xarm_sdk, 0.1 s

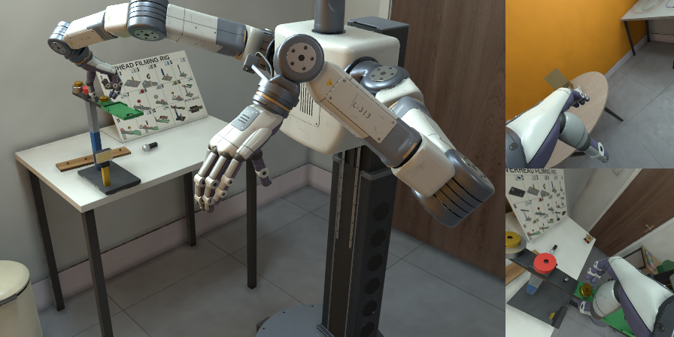R 431 -589 303, 1 0 -100, -99 -17 -1, 41, tips 15 18 124, 24 75 125, 7 75 125, -10 40 66, -21 39 60. L 520 347 433, 0 0 -100, -100 0 0, 96, tips 15 12 123, 21 -106 124, 4 -106 125, -13 -107 122, -28 -104 102. Base. Camera 896 992 841, -48 -76 -45, -84 54 0
right.set_servo_cartesian([430.6, -589.3, 303.1, -179.7, 0.0, -80.3])
right.set_gripper_position(365)
right.move_thumb(15.0, 18.5, 124.4)
right.move_index(23.6, 74.8, 125.4)
right.move_middle(6.5, 74.6, 125.1)
right.move_ring(-10.0, 40.1, 66.4)
right.move_little(-21.5, 39.2, 59.6)
left.set_servo_cartesian([519.7, 347.0, 432.9, 180.0, 0.0, -90.0])
left.set_gripper_position(850)
left.move_thumb(15.1, 12.0, 123.1)
left.move_index(21.1, -105.7, 124.2)
left.move_middle(4.0, -106.2, 125.3)
left.move_ring(-12.5, -106.9, 121.5)
left.move_little(-28.1, -104.4, 102.2)
base.move(0.0, 0.0, 0.0)

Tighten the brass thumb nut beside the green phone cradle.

right.set_servo_cartesian([430.6, -589.3, 303.1, -179.7, 0.0, -81.3])
right.set_gripper_position(308)
right.move_thumb(14.9, 24.5, 124.4)
right.move_index(23.6, 69.8, 125.4)
right.move_middle(6.5, 69.6, 125.1)
right.move_ring(-10.0, 40.2, 66.4)
right.move_little(-21.2, 39.2, 59.7)
left.set_servo_cartesian([519.6, 347.2, 432.9, 180.0, 0.0, -90.0])
